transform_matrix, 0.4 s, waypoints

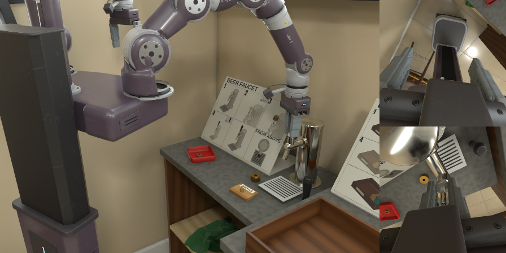R 427 -463 215, -1 0 -100, -66 -75 1, 21. L 321 121 461, 0 0 -100, 0 -100 0, 94. Base. Camera -603 -763 674, 76 51 -39, 55 -83 -2
right matrix: 0.749 -0.663 -0.010 0.427 -0.663 -0.749 0.000 -0.463 -0.007 0.006 -1.000 0.215; gripper: 0.021
left matrix: 1.000 -0.001 0.003 0.321 -0.001 -1.000 0.002 0.121 0.003 -0.002 -1.000 0.461; gripper: 0.094
base: 0.000 0.000 0.000

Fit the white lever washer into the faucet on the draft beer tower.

right matrix: 0.749 -0.663 -0.009 0.427 -0.663 -0.749 -0.001 -0.462 -0.006 0.006 -1.000 0.212; gripper: 0.016
left matrix: 1.000 -0.001 0.003 0.321 -0.001 -1.000 0.001 0.121 0.003 -0.001 -1.000 0.461
